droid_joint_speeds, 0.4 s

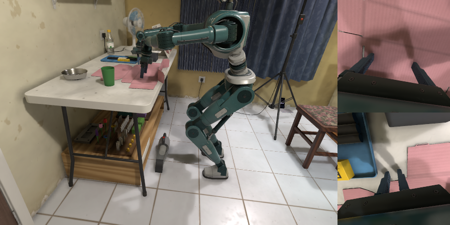R joints 80 22 -90 44 86 -81 102, 620 -236 752, 0 0 -100, -98 -18 0, 21. L joints 82 19 -96 82 75 -77 67, 524 56 756, 16 0 -99, 3 -100 0, 104. Torso joints 279. Base. Camera 202 1324 1153, 10 -88 -47, -99 -13 4

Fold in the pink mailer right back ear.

[0.02, -0.03, 0.01, 0.05, -0.01, -0.02, 0.07, 0.82, 0.00, 0.00, 0.00, 0.01, 0.00, 0.00, 0.01, 0.05, 0.000, 0.000, 0.000, 0.000]
